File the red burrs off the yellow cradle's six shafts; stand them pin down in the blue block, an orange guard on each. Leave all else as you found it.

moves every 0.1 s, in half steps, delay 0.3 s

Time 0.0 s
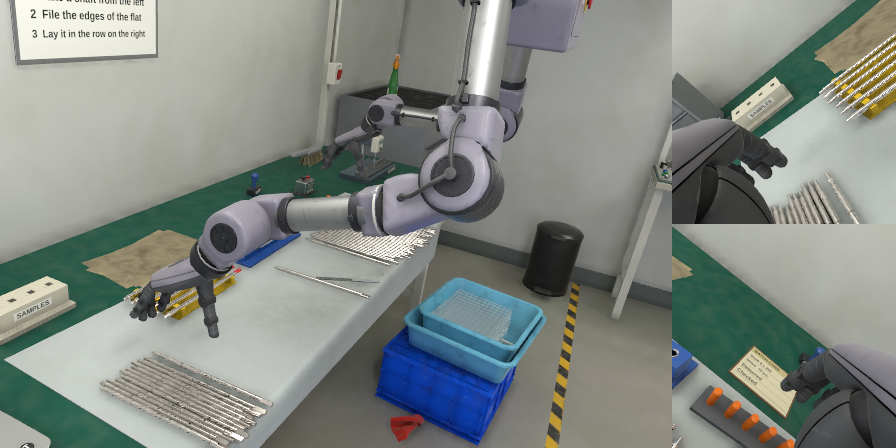C522 R518615636500600500410500543096t515488623i526605624m505606625r484606622l460602603e605557579 L452630444500600500590500457096t515512623i526395624m505394625r484394622l460398603e546551417

hold
Rm500498500
Rm500481499r501490501l500498501
Rm500456485r504458494l505476507
Rm500444462r505436467l511447495
Ri500499500m500457456r504447447l512439468
Rm500480467r501475456l508459453
Rm500495486r500496477l502488464
Ri500501500m500498493r500499493l499501484
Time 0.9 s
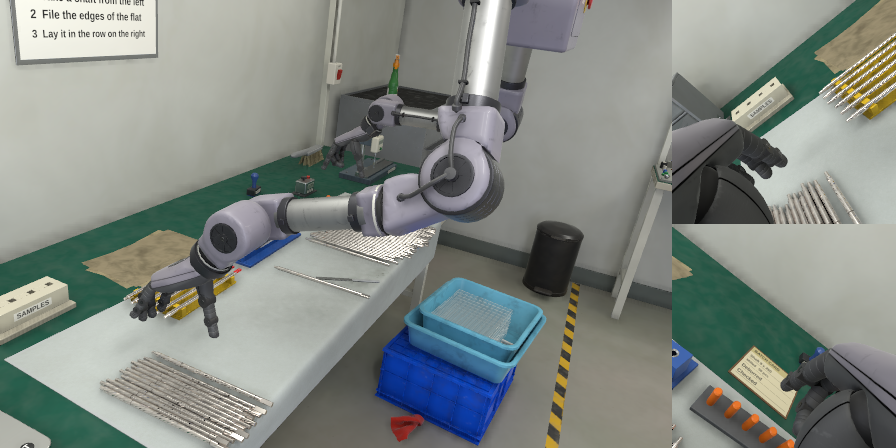C522 R518615636500600500410500543077t515488623i526605624m505554601r488552605l469563607e605557579 L452630444500600500590500457096t515512623i526395624m505394625r484394622l460398603e546551417

Rm500500495r500500495l500501494
Rl500500496 Lm500502500
Lm500519499r501511501l500502501
Lm500544485r504542494l505524507
Rr500500499 Lm500556462r505563467l511553495
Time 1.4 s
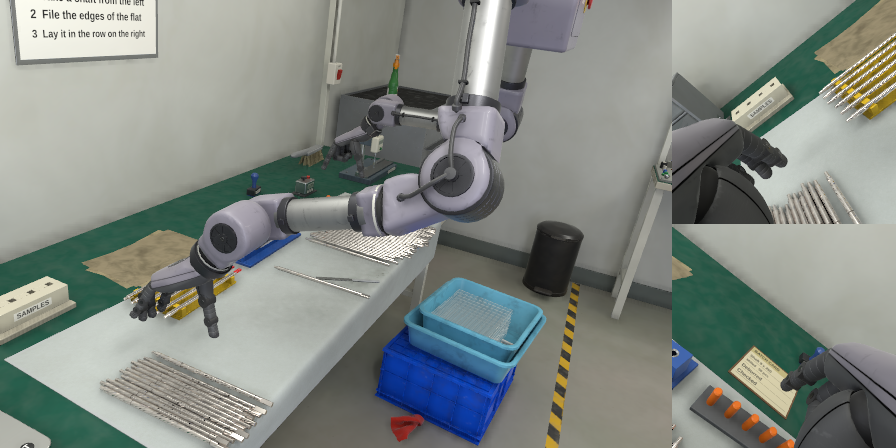C522 R518615636500600500410500543071t515488623i526605624m505543575r489539568l473538561e605557579 L452630444500600500590500457096t515512623i526395624m505394625r484394622l460398603e546551417

Li500501500m500543456r504552447l512561468
Lm500520467r501525456l508541453
Lm500505486r500505477l502512464
Li500499500m500501493r500501493l499499484
Lm500500495r500500495l500499494
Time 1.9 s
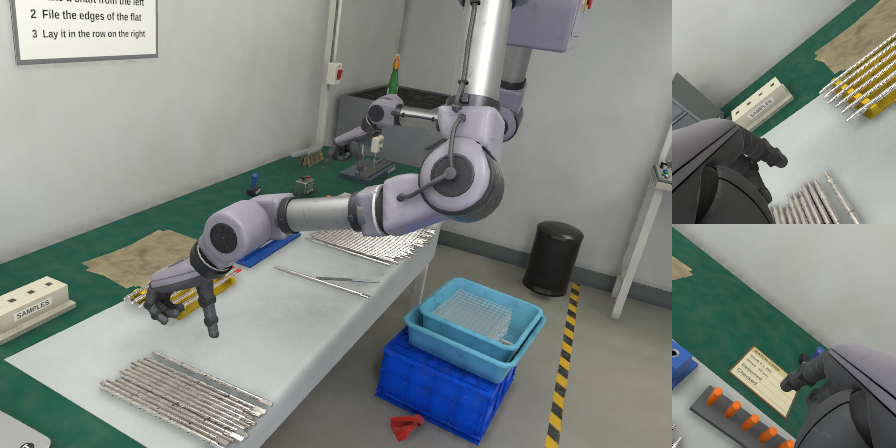C522 R518615636500600500410500543071t515488623i526605625m505543574r489540566l473538560e605557579 L452630444500600500590500457072t515512623i526396625m505455586r489459582l473459588e546551417

Ll500500496 B500503499
B501512498
B503525496
B504538495
B505549493
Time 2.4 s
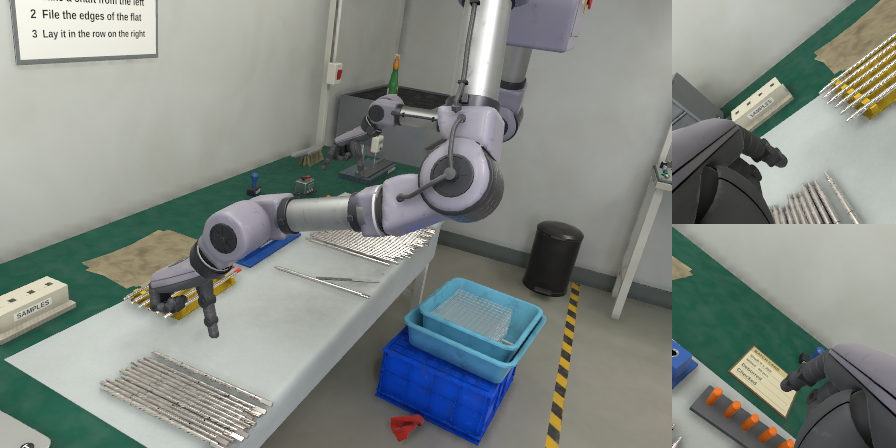C522 R518615636500600500410500543071t515488623i526605625m505543574r489540566l473538560e605557579 L452630444500600500590500457072t515512623i526395624m505457574r489460567l473462560e546551417

B506557492
B506563491
B507566490
B507567490
B507565490
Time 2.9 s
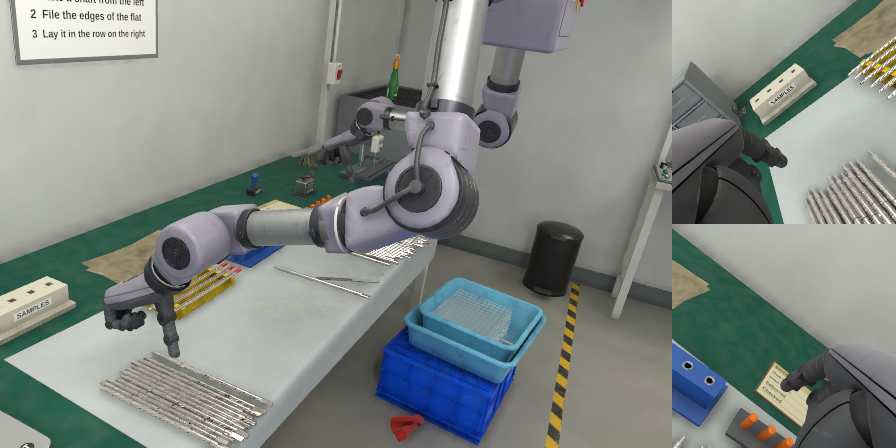C522 R508615617500600500411500545071t515488623i526605625m505543574r489540566l473538560e596557561 L438630427500600500589500455072t515512623i526395625m505457574r489460567l473462560e534551400

B506561491
B506555491
B505547493
B504535495
B502523497
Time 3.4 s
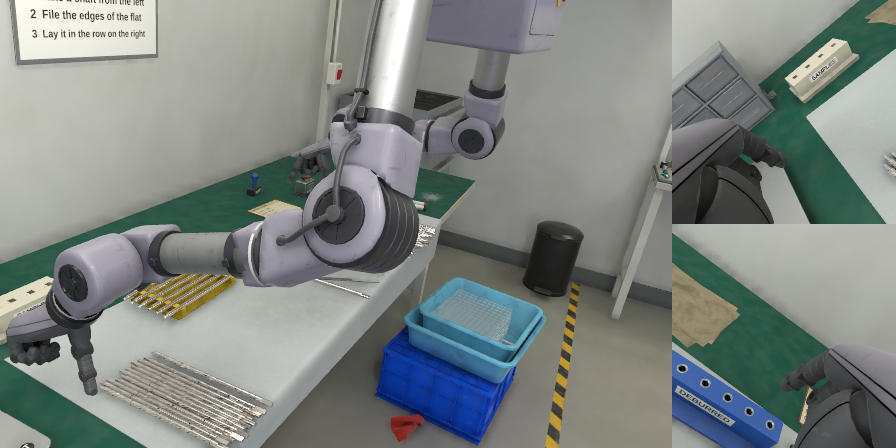C522 R495615591500600500412500548071t515488623i526605625m505543574r489540566l473538560e580557532 L418630403500600500588500452072t515512623i526395625m505457574r489460567l473462560e512551373

hold
hold
hold
hold
hold
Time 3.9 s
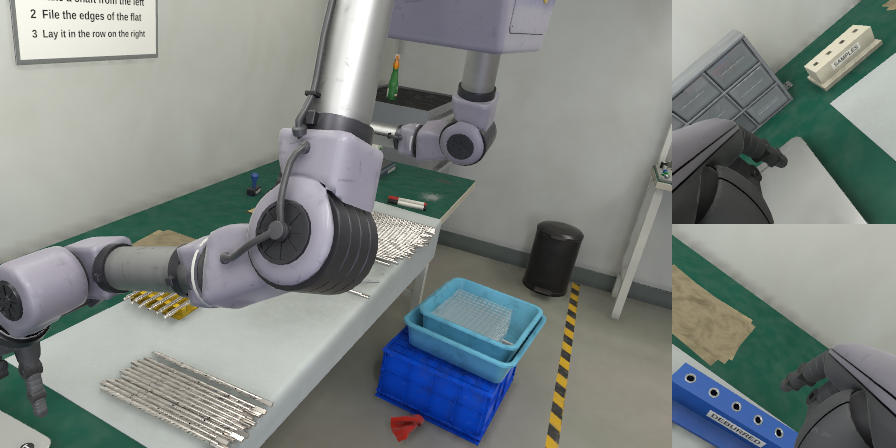C522 R489616580500600500413500549071t515488623i526605625m505543574r489540566l473538560e572557518 L409630394500600500587500451072t515512623i526395625m505457574r489460567l473462560e501551360

hold
hold
R505504495500508500500t500503501i500497501
R512508488500516500500t500506501i499493501
R522514480500526502500t500509501i499490501
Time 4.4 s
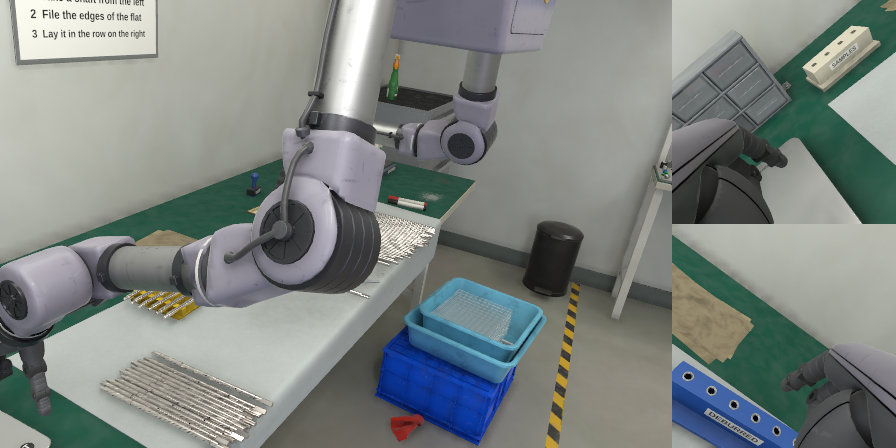C522 R489615581500600500413500549071t515488623i526605625m505543574r489540566l473538560e572557518 L409630394500600500587500451072t515512623i526395625m505457574r489460567l473462560e502551360

R527516476500532502500t500511500i499490500
R531518473498536502500t500511499i499490498
R532518471498536502500t500511494i499490494
R536520470500536502500t500511489i499490489
R538524468500536502500t500510486i499490486
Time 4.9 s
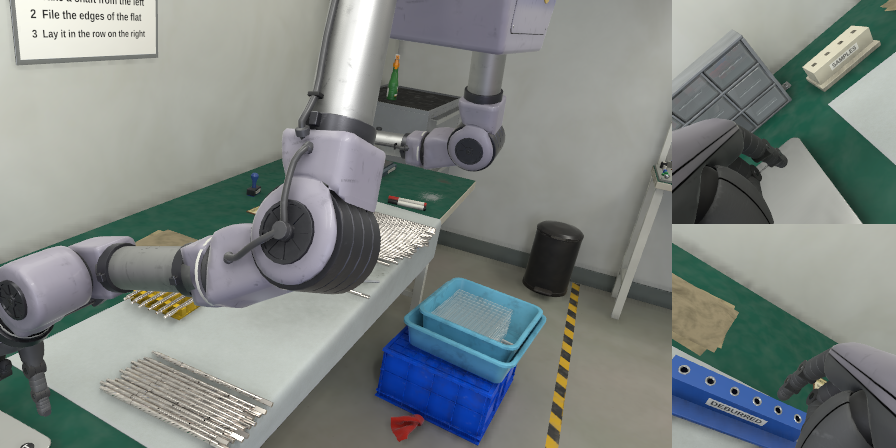C522 R494618577499600500425500566054t515499624i525593626m505543574r489540566l473538560e575558512 L409630394500600500587500451072t515512623i526395625m505457574r489460567l473462560e502551360

R543526465498536502500t500510489i499491490
R543526465498536502500t500510494i499490495
R546528461500536502500t500511498i499490499
R546530460500536502500t500507499i499490499
R548530458498536502500t500504500i499494500
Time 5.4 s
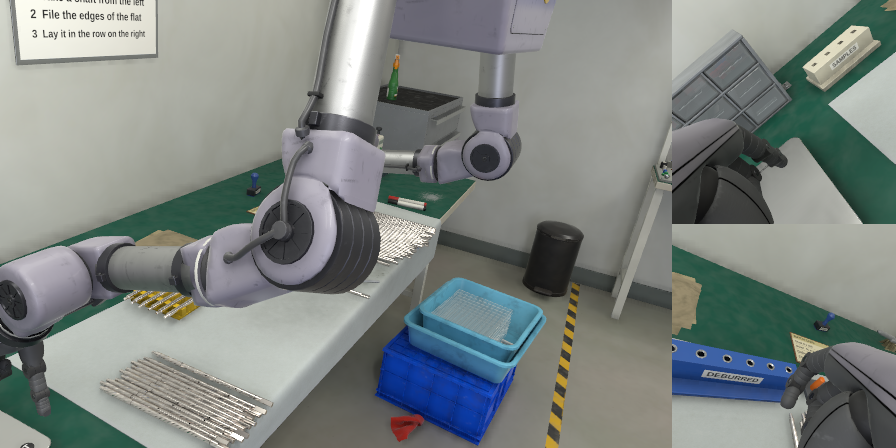C522 R503624568497600499450500587029t515516610i524576610m505543574r489540566l473538560e579558499 L409630394500600500587500451072t515512623i526395625m505457574r489460567l473462560e502551360

R548528458498536502500i500496500
R549530456498536502500i500498500
R551530454498536502500t500501500
R551530456498536502500t500503500
R548530460500534502500t500501499i500498499
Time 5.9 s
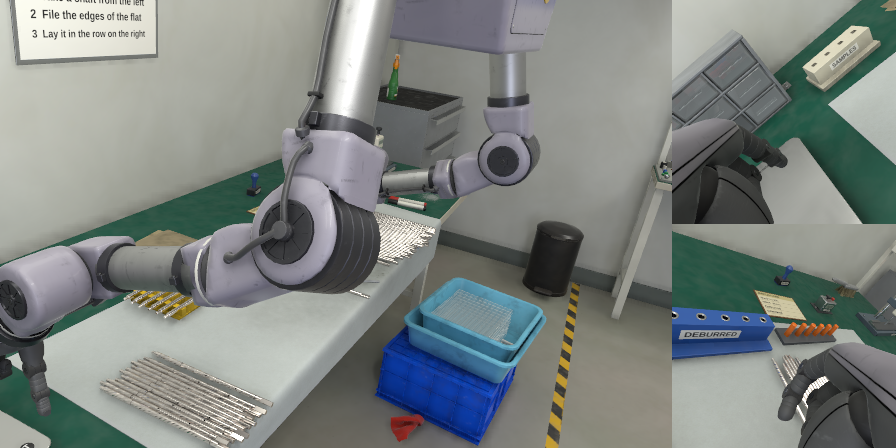C522 R517632557494600499483500599014t515525609i522565610m505543574r489540566l473538560e584556485 L409630394500600500587500451072t515512623i526395625m505457574r489460567l473462560e502551360

R543526463498532502500t500504498i499495498m500500499r500501499l500500499
R536522468498528502500t500502500i500501500m500500501r500501500l500499500
R524514478500520500500t500502500i500499500m500500499l500500499
R517510487500512500500i500503501m500500501r500500501l500500501
R507506493500506500500
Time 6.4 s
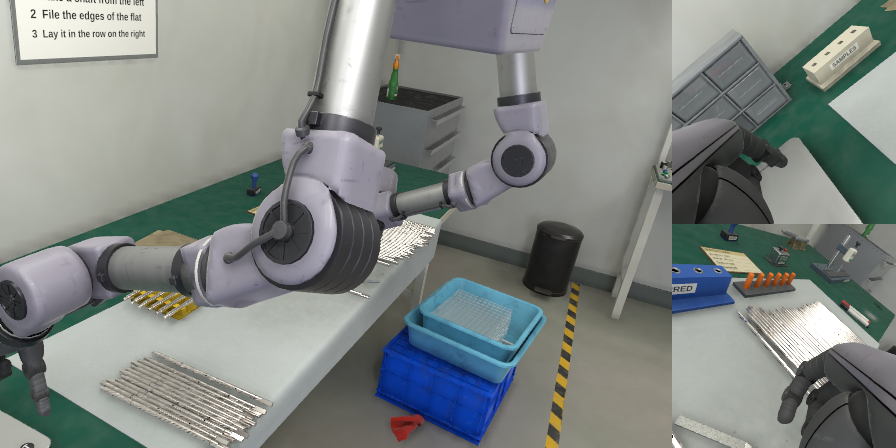C522 R528638547492600499511502599009t516528607i522561609m505543574r489540565l473538559e587555478 L409630394500600500587500451072t515512623i526395625m505457574r489460567l473462560e502551360

R504502499
hold
hold
R499514508
R499530518
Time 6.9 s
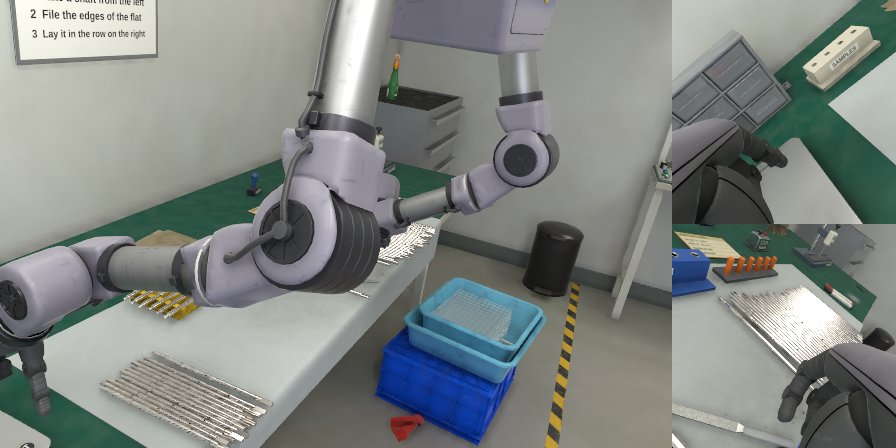C522 R531640544492600500519502598009t516529608i522564609m505543575r489540566l473537560e587554476 L409630394500600500587500451072t515512623i526395625m505457574r489460567l473462560e502551360

R499550530
R499562536
R500560535
R501550531
R500532520
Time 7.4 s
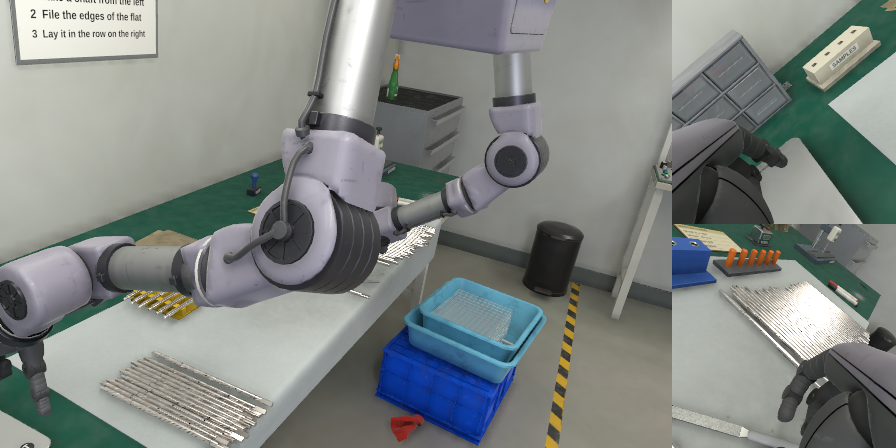C522 R531648549492600500519502598009t516529608i522564609m505543575r489540566l473537560e585556480 L409630394500600500587500451072t515512623i526395625m505457574r489460567l473462560e502551360

R500518510
R499510504
hold
hold
hold
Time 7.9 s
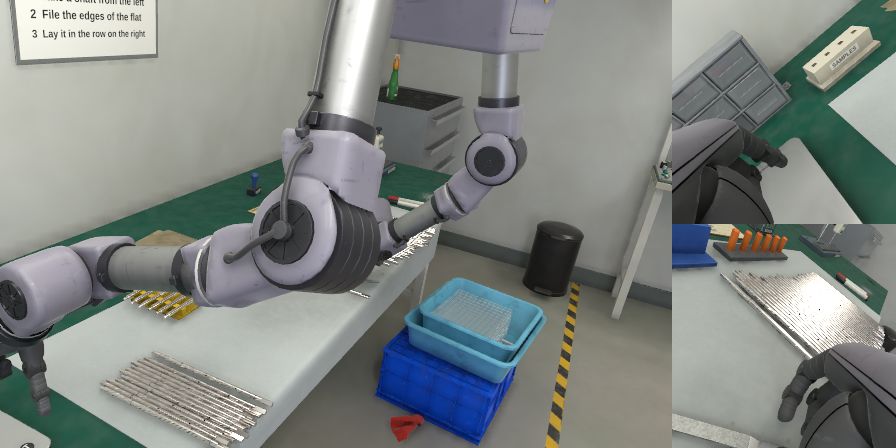C522 R531658554492600500519502598009t516529608i522564609m505543575r489540566l473537560e579558490 L409630394500600500587500451072t515512623i526395625m505457574r489460567l473462560e502551360

R500512498
R499522496
R498524498
R498520498
R500512500
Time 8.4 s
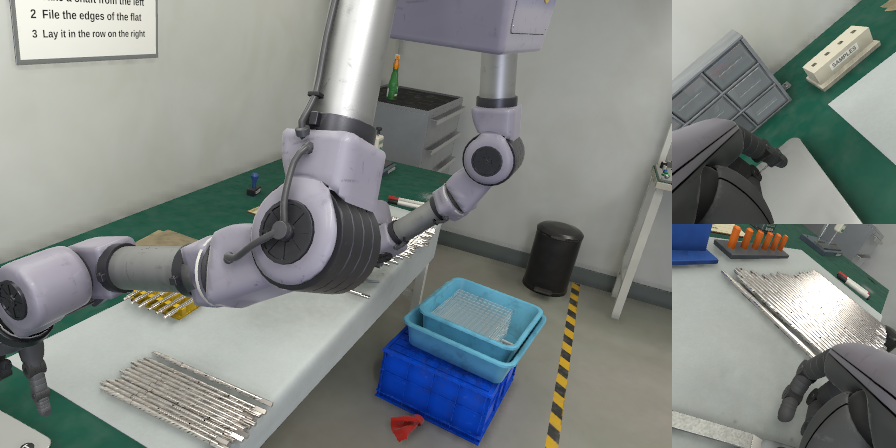C522 R531660555492600500519502598009t516529608i522564609m505543575r489540566l473537560e578558490 L409630394500600500587500451072t515512623i526395625m505457574r489460567l473462560e502551360

hold
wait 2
R500502500
R500504500
hold
hold
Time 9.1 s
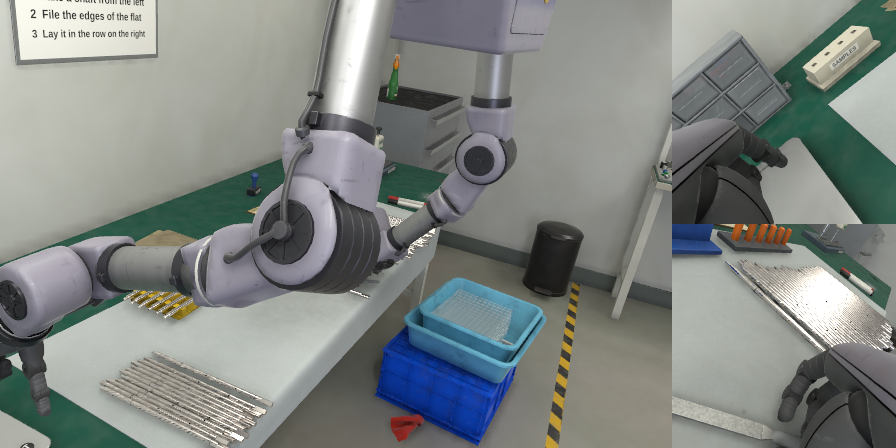C522 R531663554492600500519502598009t516529608i522564609m505543575r489540566l473537560e575559492 L409630394500600500587500451072t515512623i526395625m505457574r489460567l473462560e502551360

Rt500502501i500499501
Rt500505501i500496501
hold
R500504498498500500500i500495500
R500504498t500498500i500495500
Rt500499499i500499499
Rt501503498i500497498m500500498r500500498l500500498
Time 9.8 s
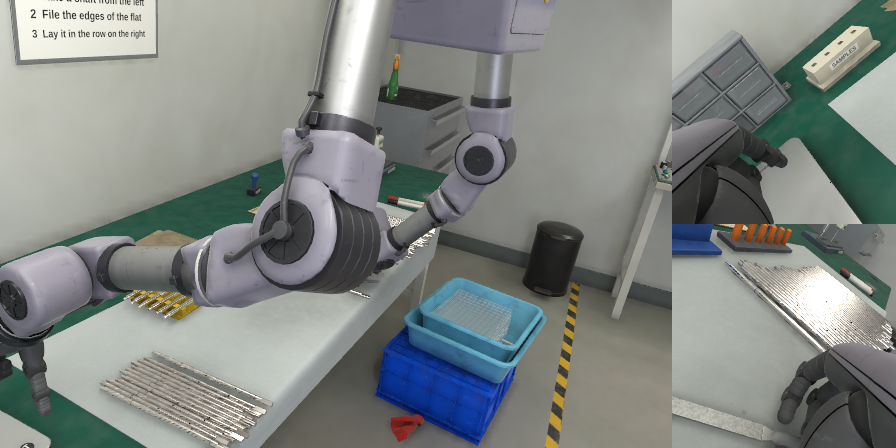C522 R530663554492600500519501598006t516532609i522562610m505543575r489540566l473537560e575559492 L409630394500600500587500451072t515512623i526395625m505457574r489460567l473462560e502551360

Rt501505498i500497498m500500497r500500497
Rl500500497
Rm500500497r500500497
Rt500502500i500498500m500500497r500500497l500500498
Rm500500497l500500498
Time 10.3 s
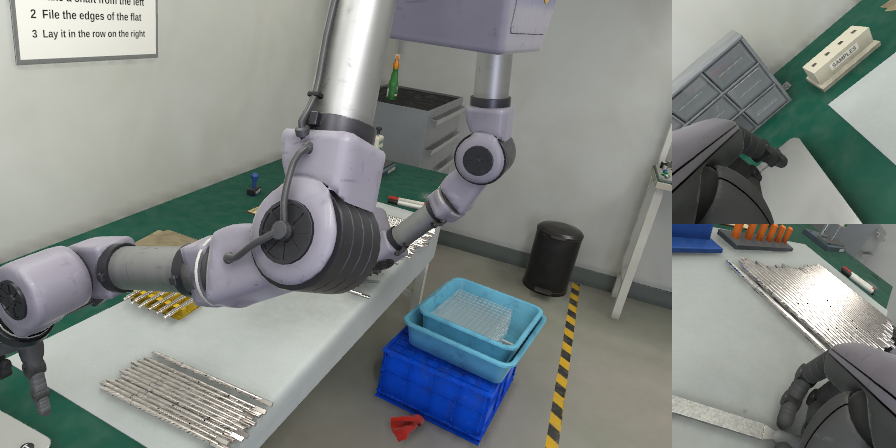C522 R531663554492600499519502598002t516534607i522557608m505544573r489540565l473538559e575559492 L409630394500600500587500451072t515512623i526395625m505457574r489460567l473462560e502551360

Rt500502500m500500497r500500497l500500498
Ri500498500l500500498
Rt500501500i500499500m500499500r500500499l500501500
Rt499498501i500504501m500500504r500500504l500500503
Rt500496501i501506501m500500506r500499506l500500505
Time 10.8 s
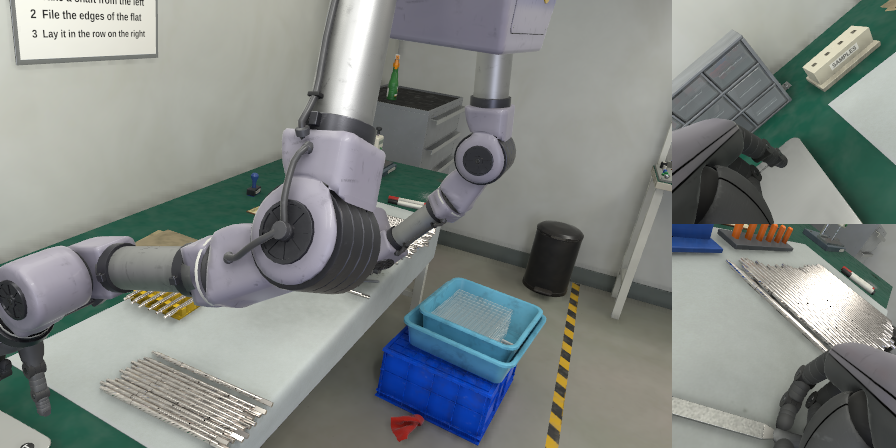C522 R531663554492600499519502598000t516535607i522556608m505544569r489540561l473538555e575559492 L409630394500600500587500451072t515512623i526395625m505457574r489460567l473462560e502551360

Rt500495501i501507501r500500506
Ri501506501m500500503
Rt499496501i500505502
Rt499496501
hold
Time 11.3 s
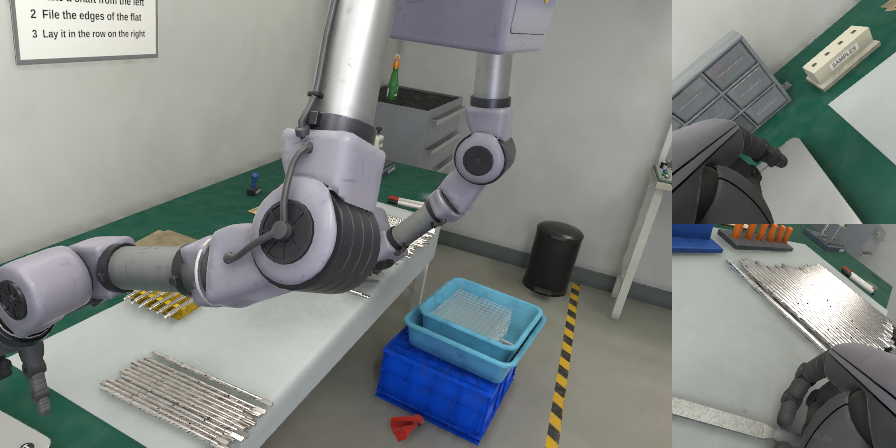C522 R530663554492600499519502598004t516532608i522560608m505543573r489540565l473538559e575559492 L409630394500600500587500451072t515512623i526395625m505457574r489460567l473462560e502551360

Ri500503502
R502500500
Ri500504502
hold
R500502500t500501501
hold
Rt500502500i500500501
Rt500505499i499496500
Rt500505500i499495500
